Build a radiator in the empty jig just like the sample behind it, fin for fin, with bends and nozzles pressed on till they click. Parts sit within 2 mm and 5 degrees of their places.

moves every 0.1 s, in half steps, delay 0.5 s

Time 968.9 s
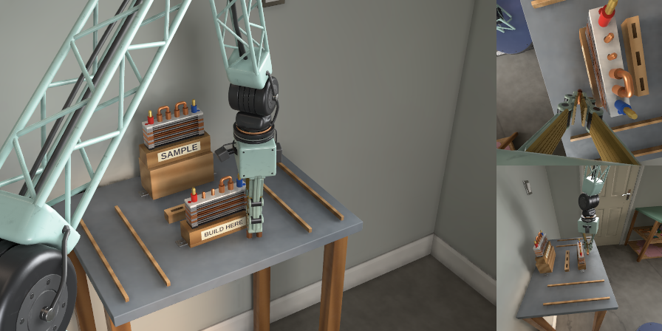C532 R503735569500600500484500599007e483544522

R479416497500486500500
R466404494498482500500
R456406496496480501500
R449410500496478501500
R443412501497478503500
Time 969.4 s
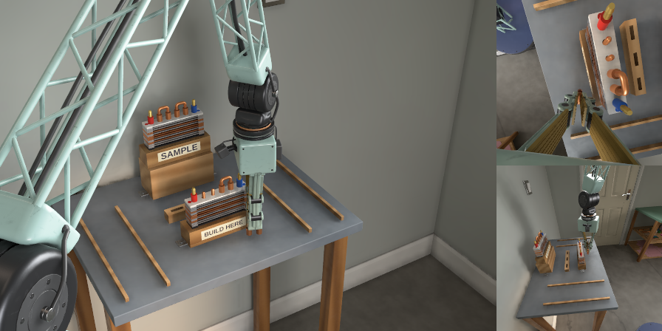C532 R502730569500600501483500599007e481538518

R436418507497478503500
R435430514497480503500
R440468516497484503500
R453506518499486502500
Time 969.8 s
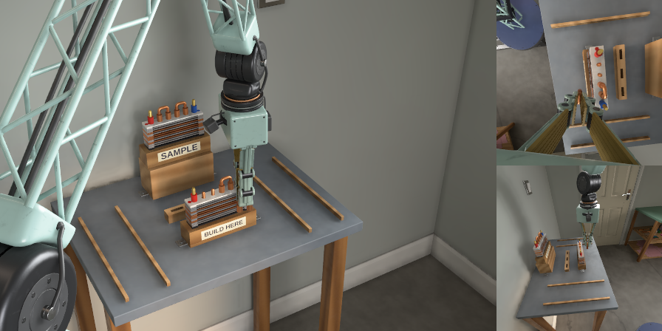C532 R494710568501600501470499595007e471522509

R472532513500490502500
R489534505500494502500
R498526500
R500516500
